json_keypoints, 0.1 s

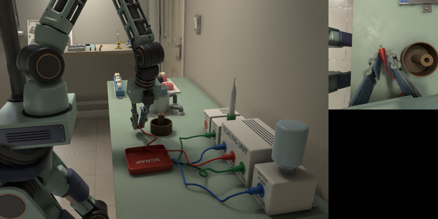R 318 26 45, -10 39 -92, 96 27 1, 14. Base. Camera 222 -914 450, 18 92 -35, 98 -20 0
{"arm": {"points": [329.7, -21.4, 154.8, 301.5, 20.9, 44.8, 334.7, 30.2, 45.2]}, "base": [0.0, 0.0, 0.000]}

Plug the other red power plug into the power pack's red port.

{"arm": {"points": [329.3, -21.6, 173.6, 307.5, 23.0, 63.9, 326.7, 28.4, 64.1]}}
